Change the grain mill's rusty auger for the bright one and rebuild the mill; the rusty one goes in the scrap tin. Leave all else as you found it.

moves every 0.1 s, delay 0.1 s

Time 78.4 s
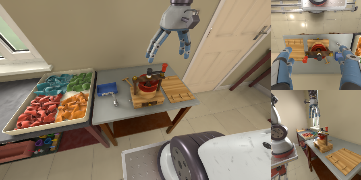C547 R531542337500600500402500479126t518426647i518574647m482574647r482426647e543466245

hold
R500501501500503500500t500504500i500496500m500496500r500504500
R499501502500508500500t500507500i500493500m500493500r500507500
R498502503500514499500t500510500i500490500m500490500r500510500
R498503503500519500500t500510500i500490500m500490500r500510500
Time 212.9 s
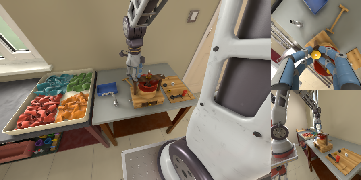C547 R499586358500600500553500585015t519484647i518515647m482516647r482484646e529471286

R500500499500558500500
R500500500500558500500
R500500500500558500500
R500501500500558499500
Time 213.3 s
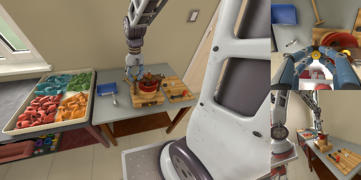C547 R499586358500600500600500508015t519484647i518515647m482516647r482484646e529471286

R500501500500558499500
R500501500501557500500
R500501500501555500500
R500501500500548500500
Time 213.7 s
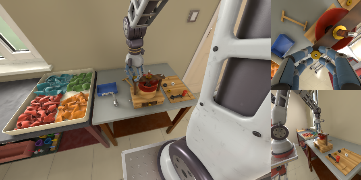C547 R499586358500600500580500440015t519484647i518515647m482516647r482484646e529471286

R500501500500530500500
R500500500
R500500500500502500500
hold
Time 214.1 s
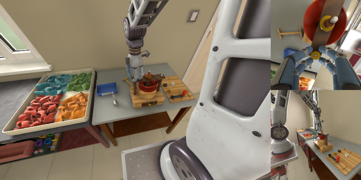C547 R499586358500600500553500415015t519484647i518515647m482516647r482484646e529471286

Rt500502500i500498500m500498500r500501500
R500500500500498500500t500505500i500495500m500494500r500504500
R500500500500495500500i500495500
R500500500500489500500t500505500i500494500m500494500r500504500
R500500500500481500500t500505500i500494500m500494500r500505500
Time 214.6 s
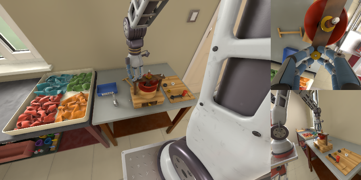C547 R499586358500600500560500420006t519489647i518511647m482510647r482488646e529471286

R500500500500466500500t500505500i500494500m500494500
R499500500500452500500t500505500i500495499r500505500
R499500500500444500500r500505500
R500500500500442500500t499501500m500498499r500503500
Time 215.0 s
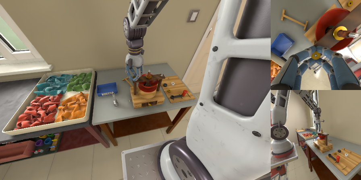C547 R499586358500600500591500459000t519494647i518508648m482506647r482491647e529471286

R500500500500442500500t499505497i500489495m500490495r500507496
R500500500500442500500t499510494i500482491m500483491r500514492
R500500500500442500500t500513493i500477488m500479488r500519489
R500499500499442500500
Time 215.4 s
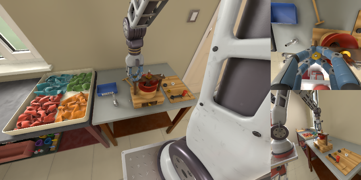C547 R499586358500600500591500540000t519496646i518507647m482504646r482493646e529471286

R500499500499442500500
R500499500500442500500r500518491
R500499500500442500500
R499499499500442500500
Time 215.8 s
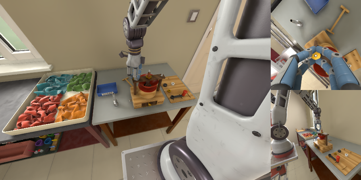C547 R499586358500600500522500598000t519496646i518506647m482504646r482493646e529471286

R500499499499442500500
R500499500499442500500
R500499500500442500500m500483491
R500499499500442500500
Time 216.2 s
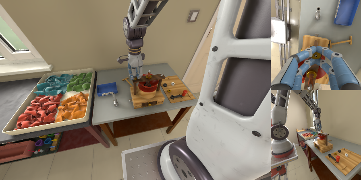C547 R499586358500600500451500587000t519496646i518506647m482501645r482494645e529471286

R500499499500442500500
R499499499499441500500
R500499499499442500500
R500500499500442500500
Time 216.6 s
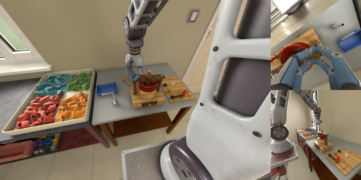C547 R499586358500600500402500522000t519496646i518506647m482500645r482494646e529471286

R500499499500442500500
R500499499500442500500
R500500500499442500500
R500499500499442500500
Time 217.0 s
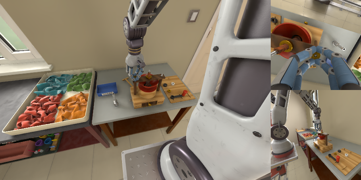C547 R499586358500600500418500443000t519496646i518506647m482500645r482493646e529471286

R500499500500442500500
R500500500500442500500
R500499500500445500500
R500499500500452500500
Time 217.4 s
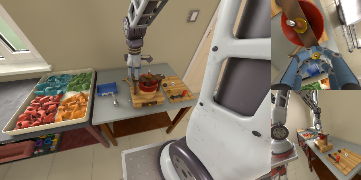C547 R499586358500600500487500401000t519496646i518506647m482500645r482494646e529471286

R500500500500470500500
Rt499510495i500481491m500487493r500515493
Rt499508496i500484492m500489494r500512494
hold
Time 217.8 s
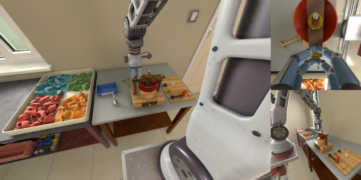C547 R499586358500600500523500403000t519496646i518507647m482500645r482494646e529471286

Ri500484492m500490494
R500499500500502500500t499504498i500490495m500496497r500507497
R500499500500505500500t499495500i500501498m500507500r500498499
R500500500500510500500t499490501i500508500m500514502r500491501
R500500500500518500500t500489501i500509500m500515502r500490501
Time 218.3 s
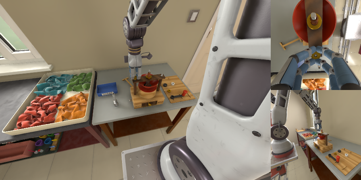C547 R499586358500600500518500402000t519493646i518508646m482503644r482493645e529471286

R500499500500534500500t500491501i500509501m500514502r500491502
R500499500500549500500t500496500i500504500m500506501r500496501
R500499500501556500500t500500499i500501500m500501500r500499500
R500499500500558500500t500501500
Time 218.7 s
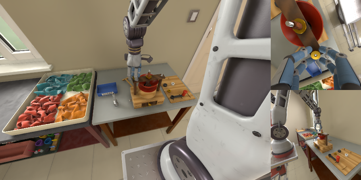C547 R499586358500600500464500407017t519483647i518516647m482517647r482484647e529471286

R500499500500558500500t500501500
R500499500500558500500
R500499500500558500500
R500500500500558500500
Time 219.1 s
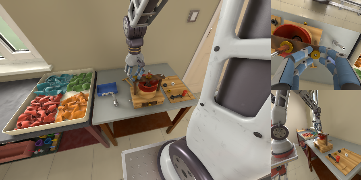C547 R499585358500600500407500464016t519484647i518516647m482516647r482484646e529471286

R500500500500558500500
R500500500500558500500
R500500500500558500500
R500500500500558500500
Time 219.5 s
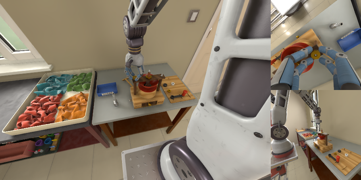C547 R499585358500600500411500545016t519484647i518516647m482516647r482484646e529471286

R500500500500558500500
R500500500500558500500
R500500500500558500500
R500500500500558500500
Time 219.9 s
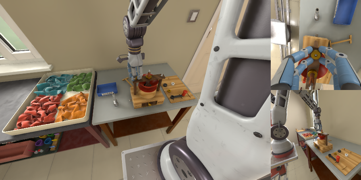C547 R499585358500600500483500599016t519484647i518516647m482516647r482484646e529471286

R500500500500558500500
R500500500500558500500
R500500500500557500500
R500500500500557499500
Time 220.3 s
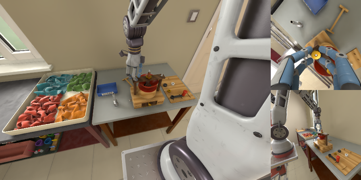C547 R499585358500600500553500585016t519484647i518516647m482516647r482484646e529471286

R500500500500558499500
R500500500501558500500
R501501500501558500500
R500501500500558500500
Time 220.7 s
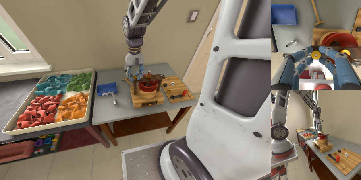C547 R499585358500600500600500508016t519484647i518516647m482516647r482484646e529471286

R500501500500558500500
R500501500500557500500
R500501500500550500500
R500501500500540500500
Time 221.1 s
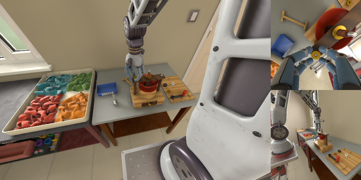C547 R499586358500600500580500440016t519484647i518516647m482516647r482484646e529471286

R500500500500524500500
R500500500
hold
hold
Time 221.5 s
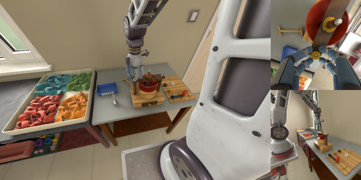C547 R499586358500600500560500420016t519484647i518516647m482516647r482484646e529471286

R500500500500498500500t500503500i500496500m500497500r500503500
R500500500500495500500t500505500i500495500m500495500r500505500
R500500500500489500500t500505500i500495500m500495500
R500500500500482500500t500505500i500495500m500495500r500505500
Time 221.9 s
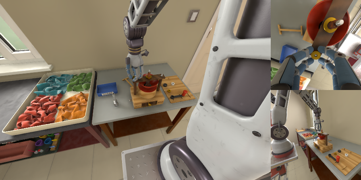C547 R499586358500600500566500425008t519488647i518512647m482512647r482488647e529471286

R500500500500466500500t500505500i500495500m500495500r500505500
R500500500500451500500t500505500i500495500m500495500r500505500
R500500500500444500500t500505500i500495500m500495500r500505500
R500500500500442500500t500502499i500495498m500496498r500504498
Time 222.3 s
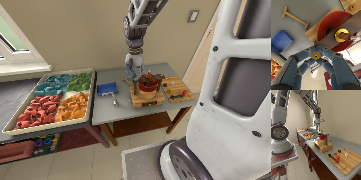C547 R499586358500600500594500467000t519493647i518509647m482508647r482492647e529471286

R500500500500442500500t500506496i500488493m500489494r500511494
R500500500500442500500t500511493i500481489m500483490r500518490
R500500500500442500500t499512493i500480489m500482490r500519490
R500499500500442500500m500483491
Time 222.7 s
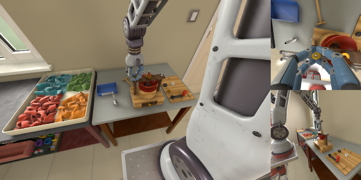C547 R499586358500600500588500548000t519495645i518506646m482505645r482494646e529471286

R500499500500442500500
R500499500500442500500t500511495
R500499500499442500500
R500499500499442500500
